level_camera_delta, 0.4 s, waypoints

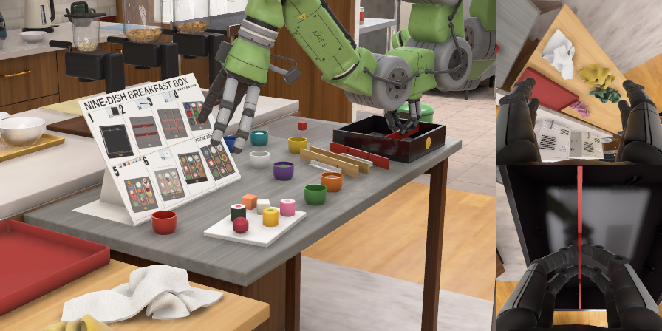R 447 581 2342, -1 100 0, -83 0 56, 0, tips 19 -6 146, 18 9 146, -18 8 146, -18 -7 146. L -46 320 1291, -37 93 -7, 18 0 -98, 126, tips 18 74 147, 18 -74 147, -18 -74 147, -18 74 147. Base. Camera 642, 0 28 96, 100 0 0

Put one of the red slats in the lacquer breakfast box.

R503502498500500500500t500524485i500465477m500466477r500533478 L500500500 B500500500
